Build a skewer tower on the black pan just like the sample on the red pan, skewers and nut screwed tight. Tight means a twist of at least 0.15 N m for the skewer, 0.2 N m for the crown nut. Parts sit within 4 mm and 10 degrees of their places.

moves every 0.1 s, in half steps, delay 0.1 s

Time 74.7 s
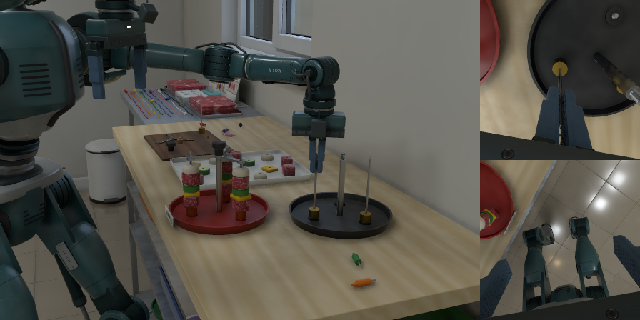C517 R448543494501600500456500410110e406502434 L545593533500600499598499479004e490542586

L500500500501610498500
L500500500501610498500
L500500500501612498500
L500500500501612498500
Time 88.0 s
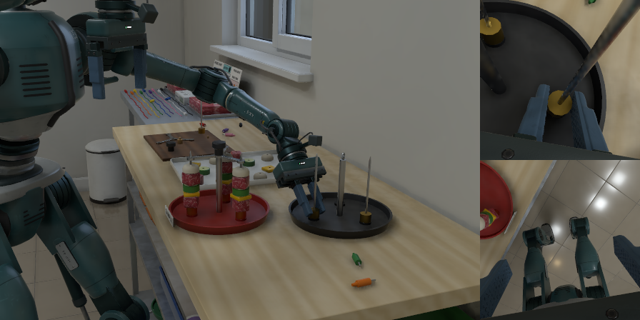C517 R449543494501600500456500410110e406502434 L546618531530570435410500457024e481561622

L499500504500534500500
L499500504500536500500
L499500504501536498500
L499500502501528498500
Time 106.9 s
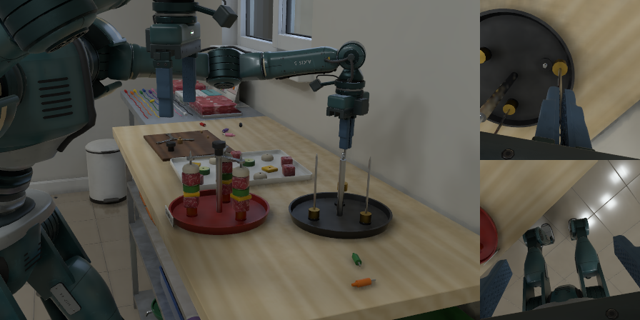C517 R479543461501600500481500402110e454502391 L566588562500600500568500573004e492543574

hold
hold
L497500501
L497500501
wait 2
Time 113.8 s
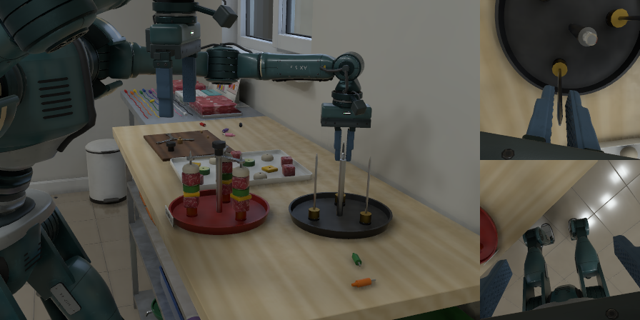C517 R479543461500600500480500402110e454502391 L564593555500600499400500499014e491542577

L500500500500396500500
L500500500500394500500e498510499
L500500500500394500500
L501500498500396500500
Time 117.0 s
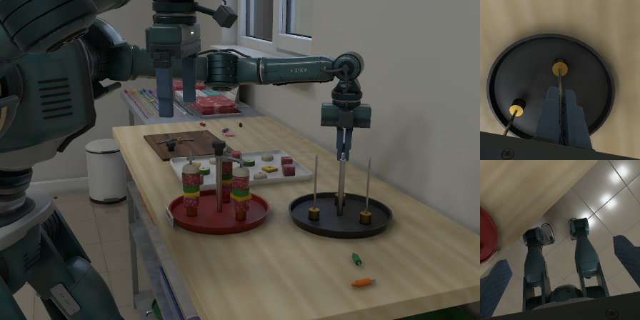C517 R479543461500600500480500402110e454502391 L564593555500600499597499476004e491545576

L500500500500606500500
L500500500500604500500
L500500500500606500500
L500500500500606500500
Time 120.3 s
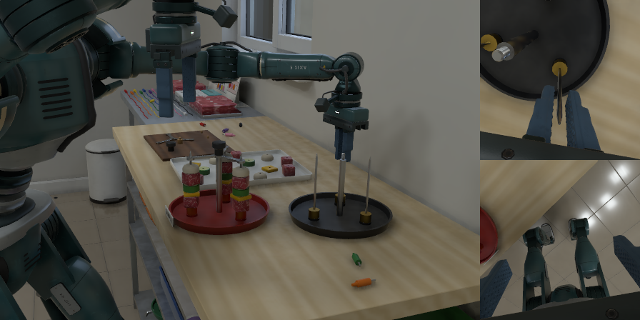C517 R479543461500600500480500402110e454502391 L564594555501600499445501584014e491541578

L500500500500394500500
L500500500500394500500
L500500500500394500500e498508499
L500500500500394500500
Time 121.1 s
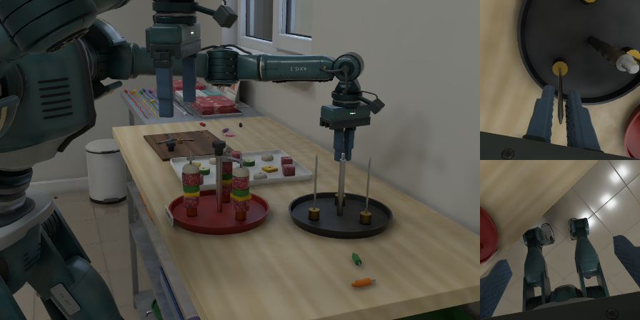C517 R479543461501600500480500402110e454502391 L564594555500600499416500446014e491543577

L500500500500394500500
L501500498500394500500
L501500498500394500500
L500500500500394500500
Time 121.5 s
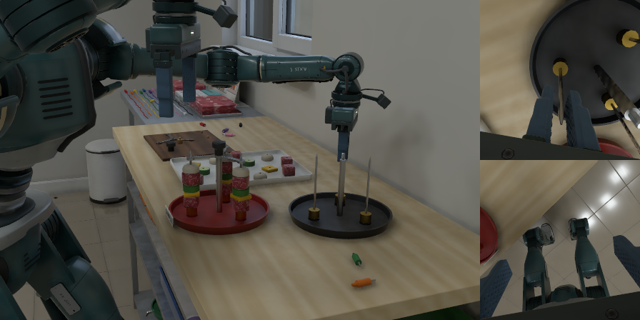C517 R479543461500600500481500402110e454502391 L564594555500600499479499402014e491544577

L499500502500394500500
L501500503500394500500
L500500500500394500500
L501500498500396500500
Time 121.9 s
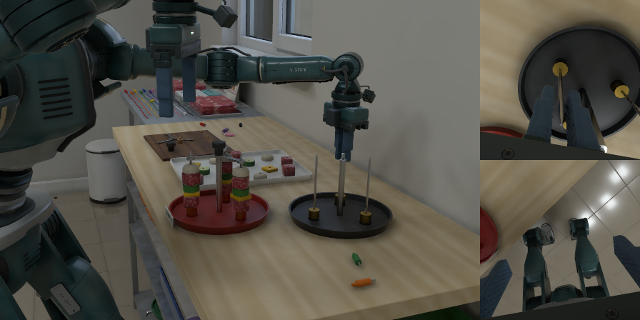C517 R479543461500600500480500402110e454502391 L564593555501600499563499422014e491544577

L500500500500396500500
L500500500500394500500
L500500500500394500500
L500500500499394502500
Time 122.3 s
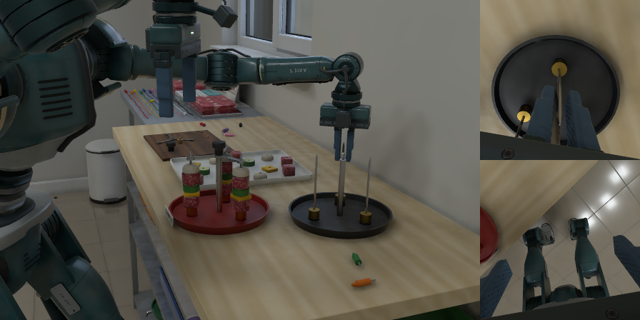C517 R479543461500600500480500402110e454502391 L564594555501600499598499479014e491545577

L500500500499394502500e498512493
L500500500500402500500
L500500500500438500500
L500500500500476500500
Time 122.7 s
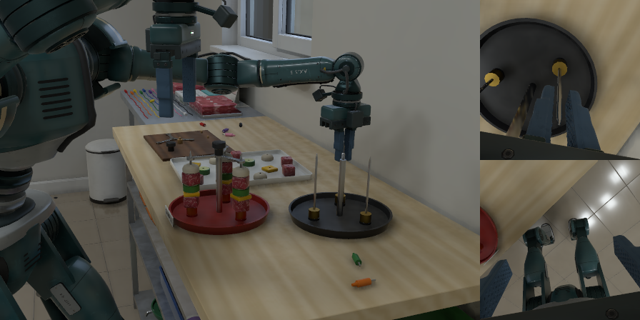C517 R479543461500600500480500402110e454502391 L564594555501600499585500553014e491547576

hold
L500500500500502500486
hold
L500500500500500500500
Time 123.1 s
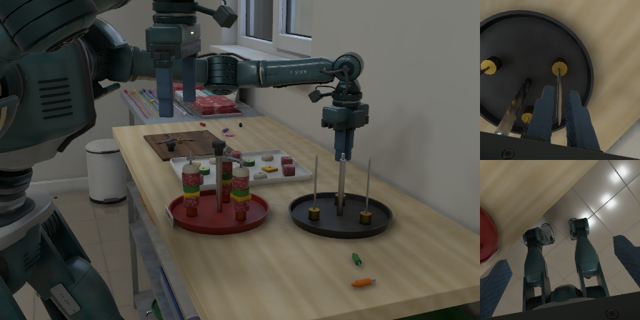C517 R479543461500600500480500402110e454502391 L564594555501600499579500561010e491547576

hold
L500500500500508500500
L500500500500544500500
L500500500500582500500
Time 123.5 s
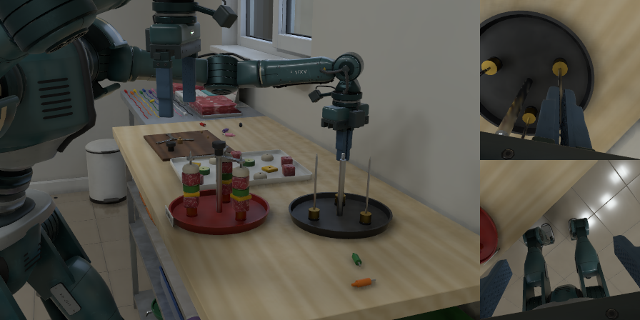C517 R479543461501600500480500402110e454502391 L564594555501600499581500559004e491547576

L500500500500602500500
L500500500500604500500
L502500501500606500500
L501500503501606498500
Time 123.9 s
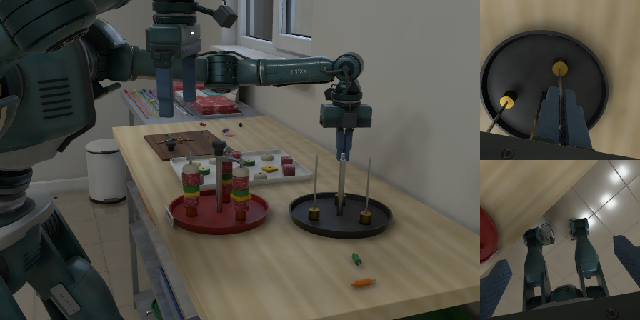C517 R479543461500600500481500402110e454502391 L564594555500600499600500496004e491546576

L500500500501606498500
L502500501501606498500
L502500501500606500500
L502500501500606500500
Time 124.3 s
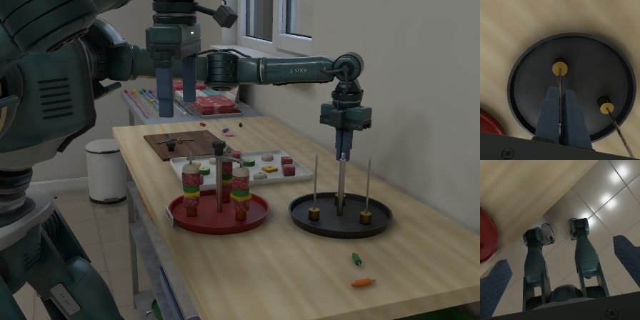C517 R479543461500600500480500402110e454502391 L564594555500600499567499426004e491545576

L500500500501604498500
L499500502501604498500
L502500501500606500500
L500500500500606500500
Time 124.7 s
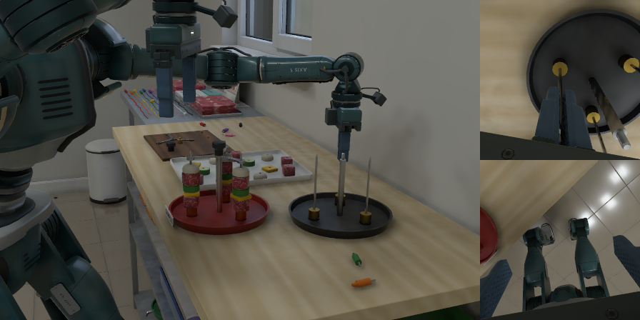C517 R479543461500600500480500402110e454502391 L564594555501600499496499400004e491544577

L500500500500606500500
L502500501500606500500
L500500500500606500500
L500500500500606500500
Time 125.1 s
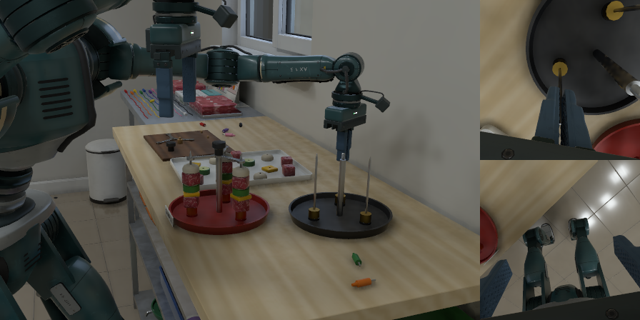C517 R479543461501600500480500402110e454502391 L564594555500600499427500432004e492543577

L500500500500606500500
L500500500500606500500
L500500500500606500500
L500502500500606500500
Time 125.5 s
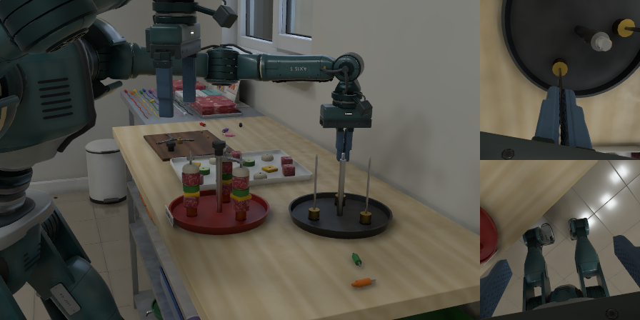C517 R479543461500600500480500402110e454502391 L564594555501600499400501504004e491542577

L500502500500606500500
L500502500500606500500
L500502500500606500500
L500502500500606500500
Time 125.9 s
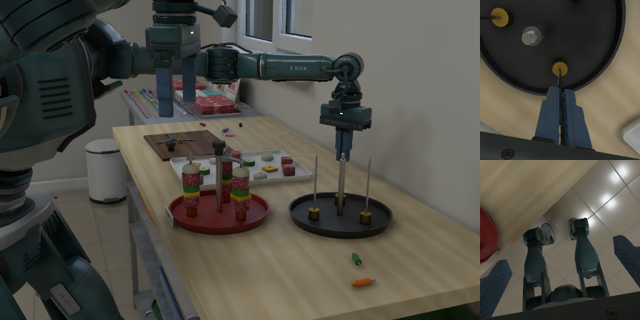C517 R479543461501600500480500402110e454502391 L564594555501600499432501573004e491542577

L500502500500606500500
L500502500500598500510
L500502500500562500500
hold
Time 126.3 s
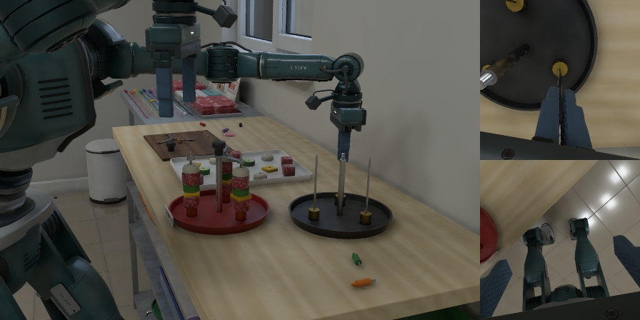C517 R479543461501600500481500402110e454502391 L564594555501600499501501600006e491541578

L499500502500504500500
hold
hold
hold
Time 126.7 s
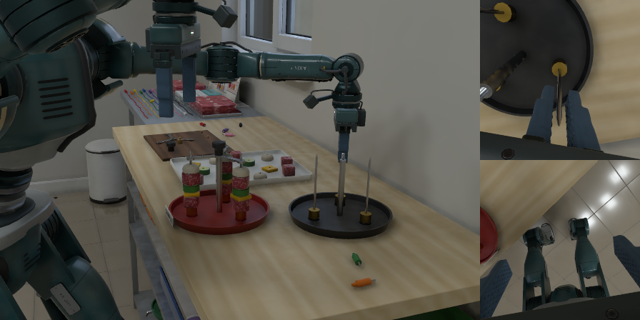C517 R479543461500600500480500402110e454502391 L564594555501600499512501599014e491541578

L502498501500454500500
L502498501500408500500
L501500498500390500500
L499502497500388500500
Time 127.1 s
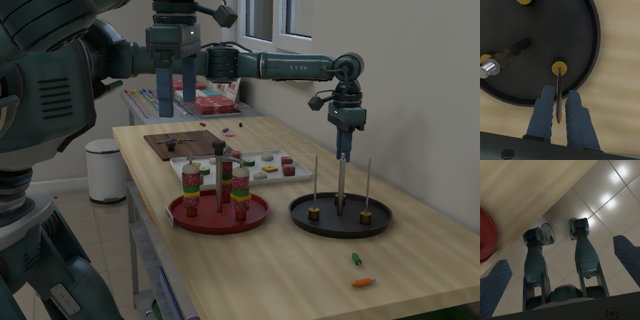C517 R479543461500600500480500402110e454502391 L564594555501600499469501595014e491541577

L500500500500390500500
L500500500500390500500
L500500500500388500500
L500500500500388500500
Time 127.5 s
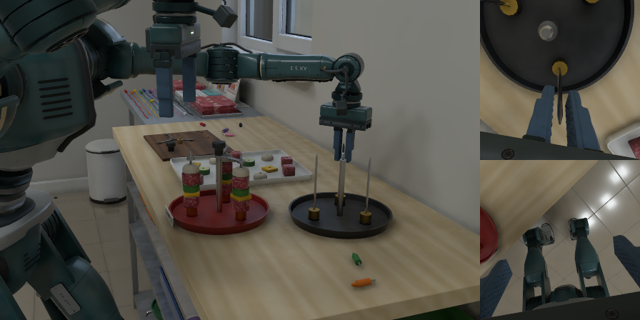C517 R479543461500600500480500402110e454502391 L564594555500600499409501542014e492542577

L500500500500390500500
L500500500500390500500
L500500500500388500500
L500500500500388500500
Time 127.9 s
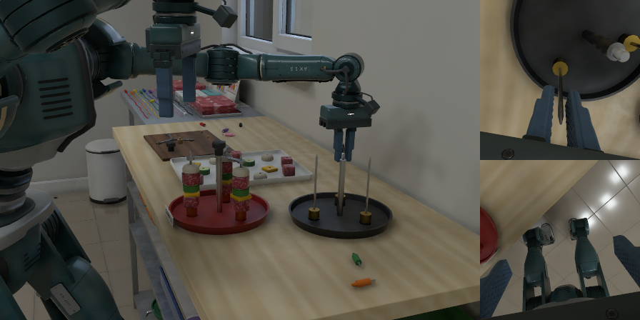C517 R479543461500600500480500402110e454502391 L564594555500600499407500462014e492542577

L500500500500390500500
L500500500500390500500
L500500500500388500500e499514497
L500500500500388500500
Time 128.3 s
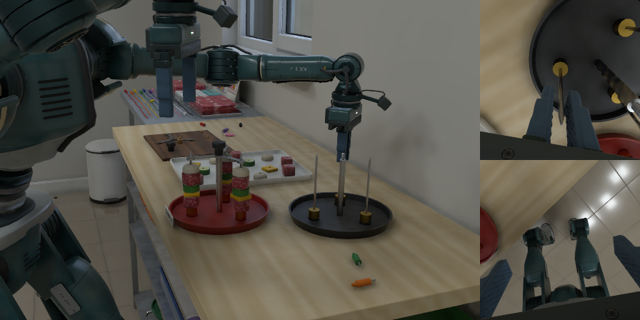C517 R479543461501600500480500402110e454502391 L564594555500600499475499403014e491544577

L500500500500390500500
L500500500500390500500
L500500500500388500500
L500500500500388500500
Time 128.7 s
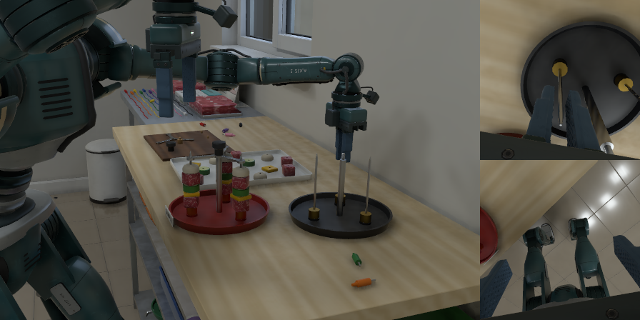C517 R479543461500600500480500402110e454502391 L564594555501600499545499411014e491545577

L500500500500390500500
L500500500500390500500
L500500500500388500500
L500500500499388502500
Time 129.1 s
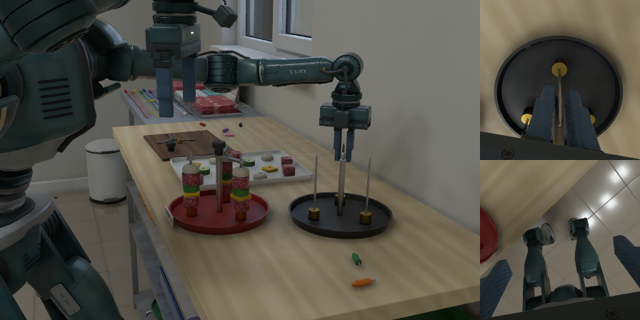C517 R479543461501600500480500402110e454502391 L564594555501600499596499472014e491546577

L500500500499390502500
L500500500500390500500
L500500500500390500500
L500500500500396500500
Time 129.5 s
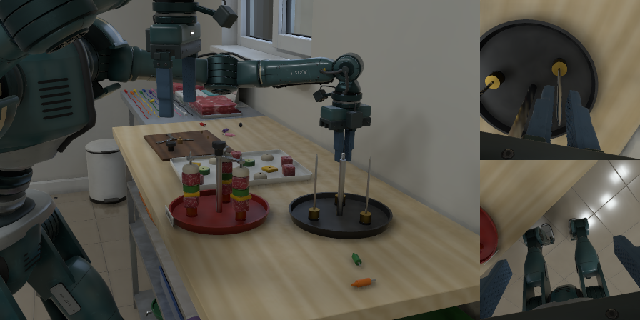C517 R479543461500600500480500402110e454502391 L564594555501600499586500551014e491547576

L500500500500434500500
L500500500500476500500
L500500500
L500500500500500500486
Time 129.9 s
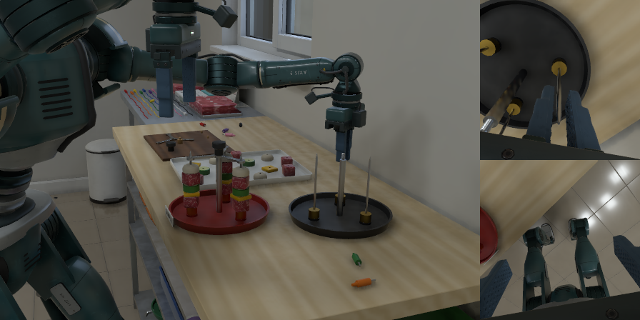C517 R479543461500600500480500402110e454502391 L564594555501600499559500581014e491548576

hold
hold
hold
L500500500500508500500
